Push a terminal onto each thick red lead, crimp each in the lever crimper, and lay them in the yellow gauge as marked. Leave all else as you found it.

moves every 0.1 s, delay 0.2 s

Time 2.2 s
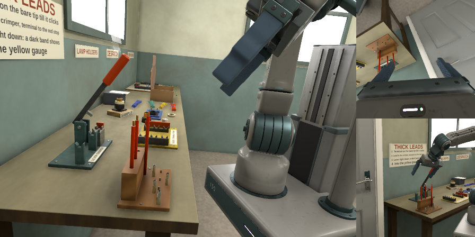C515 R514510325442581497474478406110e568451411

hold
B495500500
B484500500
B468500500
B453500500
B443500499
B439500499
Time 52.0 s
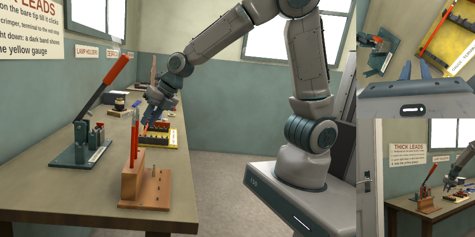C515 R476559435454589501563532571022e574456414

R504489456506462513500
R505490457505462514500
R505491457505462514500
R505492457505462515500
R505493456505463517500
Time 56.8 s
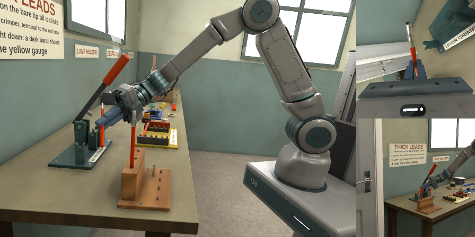C515 R447553396442547434535588532007e547470424

R483513515489515487500
R492506508494508493500
R497503503
hold
hold
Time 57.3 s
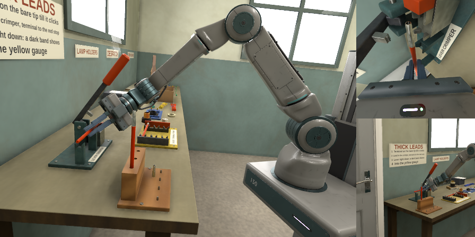C515 R438560403438550440561579502007e541475426

R498502499
R495505499
R496510499
R498512500
R500511501
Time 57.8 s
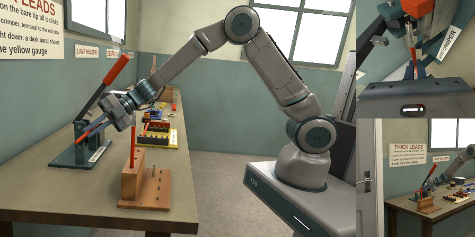C515 R437562403438550440561579502007e539477426

R500508501
R500505503
R500502504
hold
R501500502500500500513
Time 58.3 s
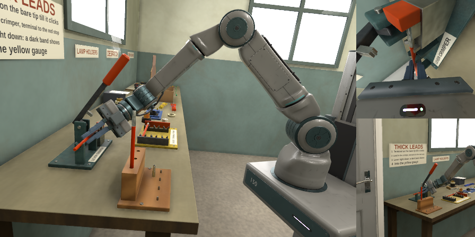C515 R436566404438550440561579502007e537479427

hold
hold
hold
hold
hold
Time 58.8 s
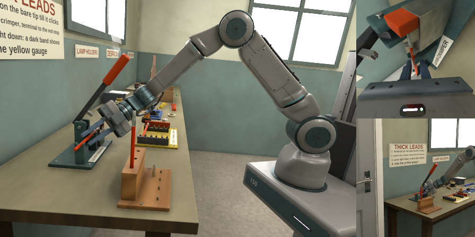C515 R436566405438550440561579502020e538478427

hold
hold
hold
hold
R501499501500500499500
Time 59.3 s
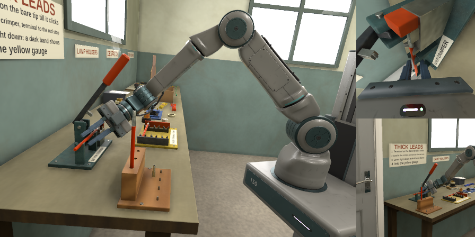C515 R436566405438550440561579502020e538479427

R506495506501501498500
R514489513501501497500
R527480524502502494500
R537472534503503492500
R542465539503503490500
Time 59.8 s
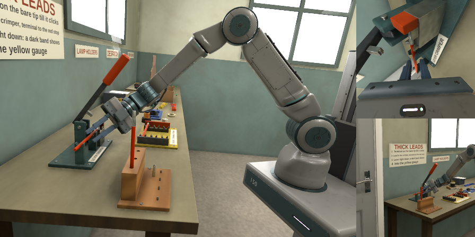C515 R442562410439554441565576502020e543474428

R540461540503503490500
R529455539504503490500
R517448535504503490500
R501442529504502492500
R488440524503502493500
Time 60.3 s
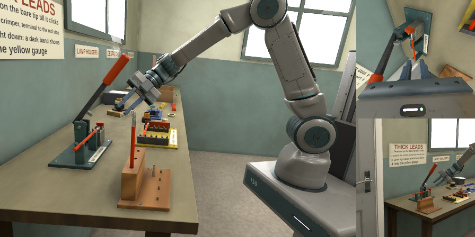C515 R458541429446566449577564502020e561462427

R477439519503502495500
R472442513502502496500
R475446504502502496500
R482453494502502495480
R495469478502501495500
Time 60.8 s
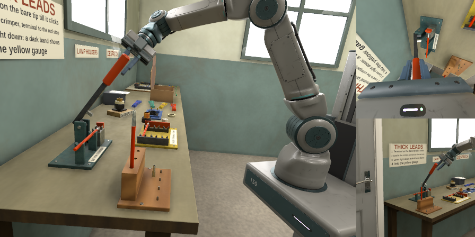C515 R448512438451574454583556502020e557464427

R506487467501501495500
R515502470501501496500
R519510482502501497500
R525518495504502497500
R532523499506503497500
